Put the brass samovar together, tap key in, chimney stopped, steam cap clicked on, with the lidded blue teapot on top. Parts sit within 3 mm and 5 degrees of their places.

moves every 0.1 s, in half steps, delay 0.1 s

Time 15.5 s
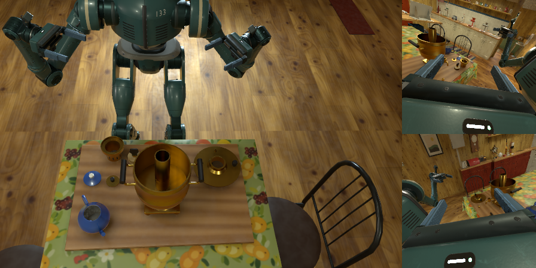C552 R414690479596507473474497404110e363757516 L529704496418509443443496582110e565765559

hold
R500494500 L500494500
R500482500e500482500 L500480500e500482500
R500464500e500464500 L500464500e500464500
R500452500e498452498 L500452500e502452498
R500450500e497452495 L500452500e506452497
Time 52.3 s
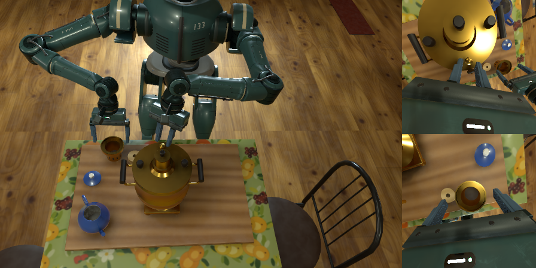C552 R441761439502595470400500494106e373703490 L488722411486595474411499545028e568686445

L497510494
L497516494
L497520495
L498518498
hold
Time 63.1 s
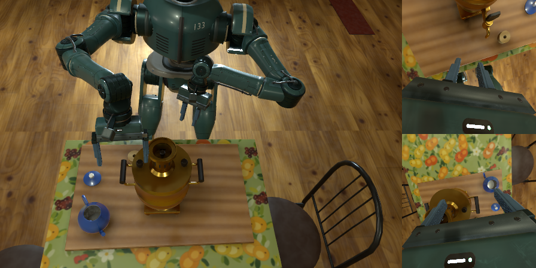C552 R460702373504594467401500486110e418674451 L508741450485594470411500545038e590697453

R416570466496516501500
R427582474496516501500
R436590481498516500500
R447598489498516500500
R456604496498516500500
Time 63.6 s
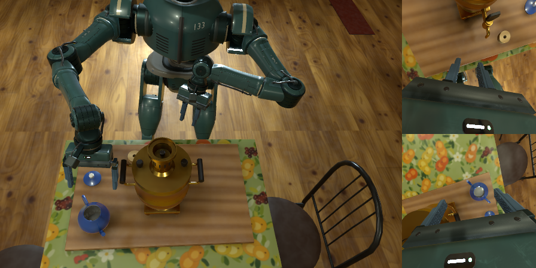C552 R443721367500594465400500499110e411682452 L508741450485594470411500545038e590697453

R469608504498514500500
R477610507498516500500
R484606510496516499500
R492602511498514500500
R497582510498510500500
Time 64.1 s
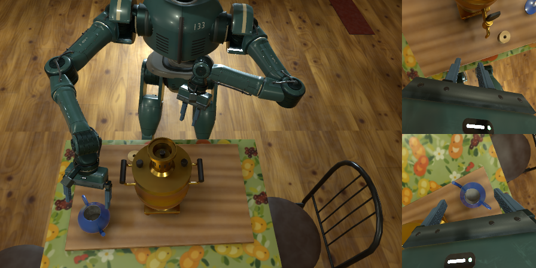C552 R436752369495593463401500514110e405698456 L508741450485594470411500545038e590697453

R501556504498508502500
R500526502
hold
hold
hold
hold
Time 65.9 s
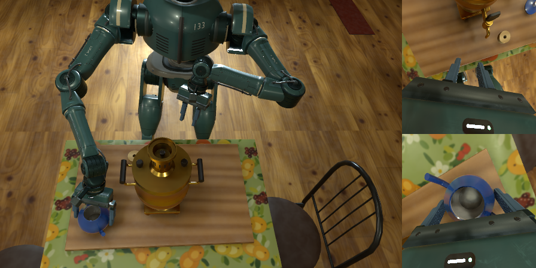C552 R436779369494593463401500516110e410710456 L508741450485594470411500545038e590697453

hold
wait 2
R500500500500500500460
R500500500500500500460
R500500500500500500460
R500500500500500500490
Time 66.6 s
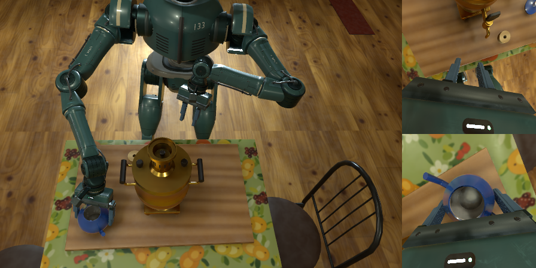C552 R436779369494593463401500516105e410710456 L508741450485594470411500545038e590697453

R500490500500498500490
R500472500500496500490
R491446509500490500500
R480424530500482500500
R472410545500474500500
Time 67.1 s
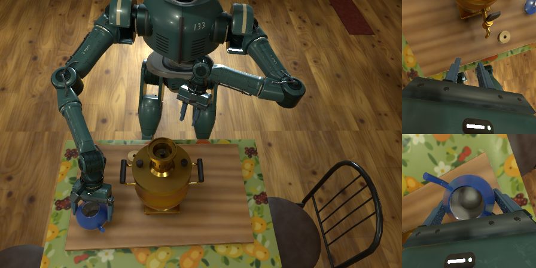C552 R434770372496593462400500509105e402706459 L508741450485594470411500545038e590697453

R476406553500470498500
R486400555500468500500
R499398552500470500500
R511394550502470500500
R520396545502468500500
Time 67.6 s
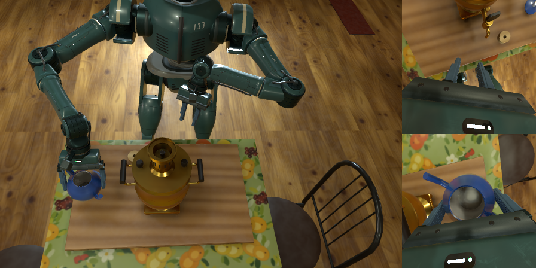C552 R431744385507593463402500482105e387696469 L507741450485594470411500545038e590697453

R530394543500468500500
R539398540500470500500
R549398537500470500500
R558402534500468500500e509460491
R564404531500468498500e521456481
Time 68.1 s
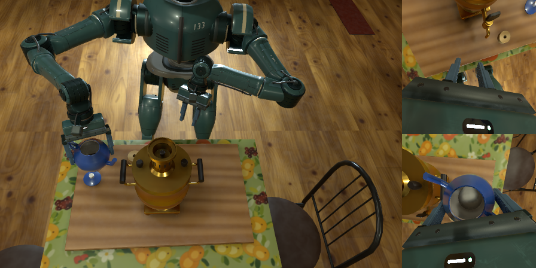C552 R441718395517593466411500455105e385686470 L507741450485594470411500545038e590697453

R569408528500468498500e525458479
R575414525500470500500
R584422522500470500500
R590434520500470500500
R595452517500470500500
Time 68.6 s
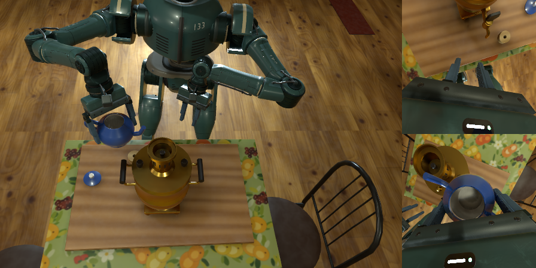C552 R459698401525593472425500434105e393677464 L508741450485594470411500545038e590697453

R587472512500476500500
R568490507498482500500
R540500505498490498500
R516502502500496498500
hold
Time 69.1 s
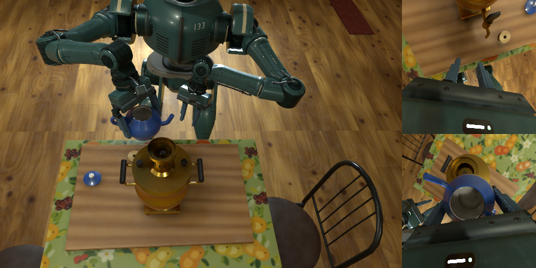C552 R477693404530592476437500422105e404673457 L508741450485594470411500545038e590697453

hold
hold
hold
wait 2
R511500491
R523500481
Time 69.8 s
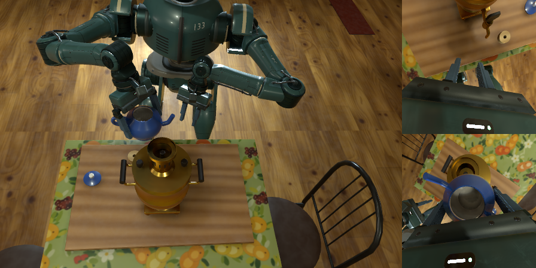C552 R477694404530593476437500422105e405674457 L508741450485594470411500545038e590697453

R534500474
R538502471
R539506469
R539508469
R532512474498500500500
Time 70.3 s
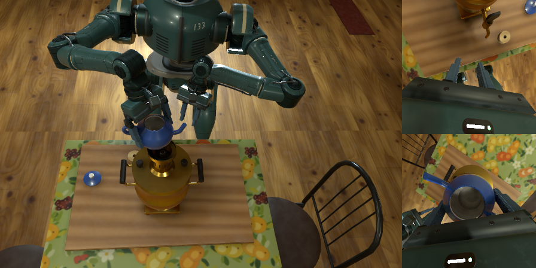C552 R486695397530593477437500422105e414673453 L508741450485594470411500545038e590697453

R525514479
R514518490
R505518497
R500518500
R500516500
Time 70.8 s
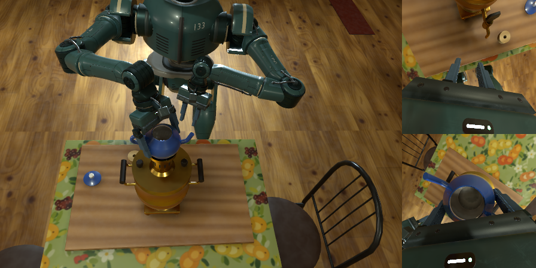C552 R491699393530592476437500422105e419674451 L508741450485594470411500545038e590697453

R500510500
hold
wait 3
R500502500500500502510
R500500500
hold
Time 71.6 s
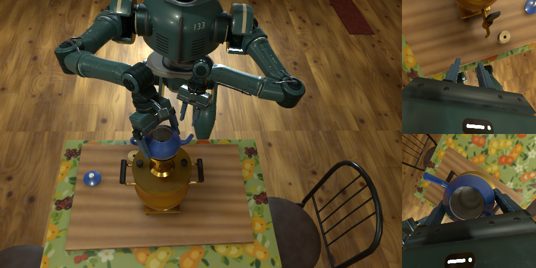C552 R491701393530592476437500422110e419675451 L508741450485594470411500545038e590697453

hold
R500498500
R500496502
R495482505
R489466509
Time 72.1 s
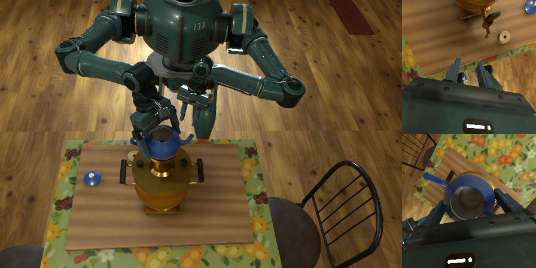C552 R490699394529592476437499422110e419674451 L508741450485594470411500545038e590697453

R482442516
R475430521502502500500
R460436525502508500500
R448458529502516500500
R433498531500520500500
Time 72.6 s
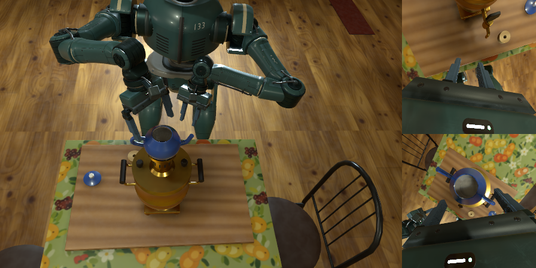C552 R482685399528593475433500426110e414667454 L508741450485594470411500545038e590697453

R425534532500524500500
R428564526502526500500
R434580521504526501500
R443588516504524501500
R444594512502526500500
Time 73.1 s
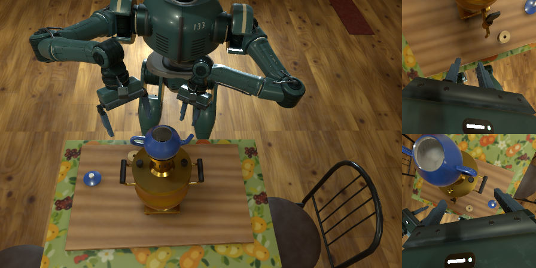C552 R464701405521593470418500443110e395677462 L508741450485594470411500545038e590697453

R446592511502526500500
R446594509502526502500
R447594507502526502500
R447594507502526500500
R446594509502526500500e469530534
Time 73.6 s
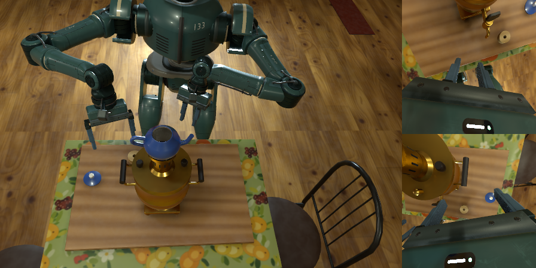C552 R451723408514594467407500462110e386686469 L508741450485594470411500545038e590697453

R447592507502526500500e473526533
R445592506502526500500
R445592506500526500500
R445594506500526502500
R445592506502526502500
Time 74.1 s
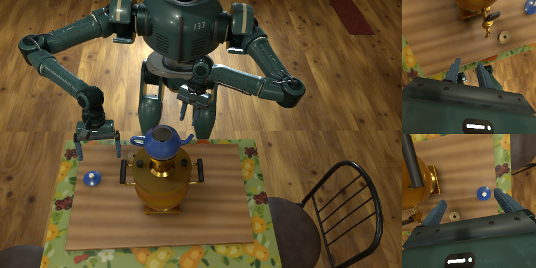C552 R437748409506594466401501486110e378694478 L507741450485594470411500545038e590697453

R449590505502524500500
R455584506500522500500
R467566504500518500500
R479546503500512500500
R492522501500506502500
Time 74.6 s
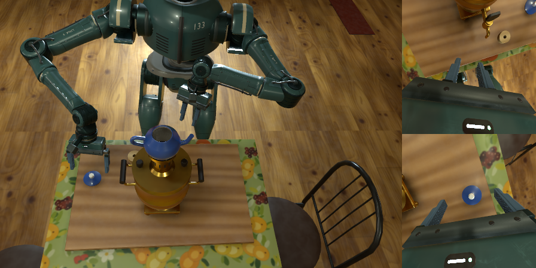C552 R425768411499594467400501505110e376702483 L507741450485594470411500545038e590697453

hold
hold
R502500500
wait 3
R502510502500500500460
R502522502500500500460
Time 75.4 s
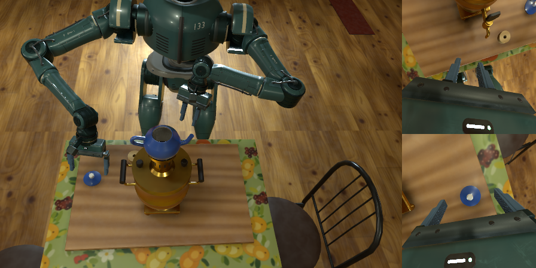C552 R425770411498594467400500507110e376703483 L508741450485594470411500545038e590697453

R502534502500500500460e505506495
R500538500500500500460
R500532498500500500460
R500524500500500500460
hold
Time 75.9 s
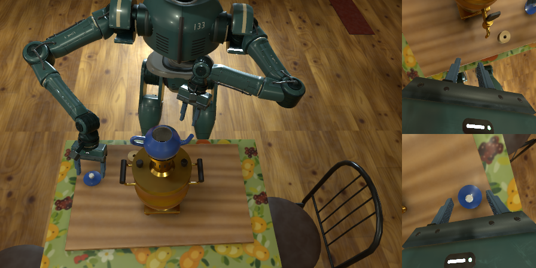C552 R425778411498594467400500507072e377705482 L508741450485594470411500545038e590697453

R500504500
R500500500
hold
hold
R500500500500500500460
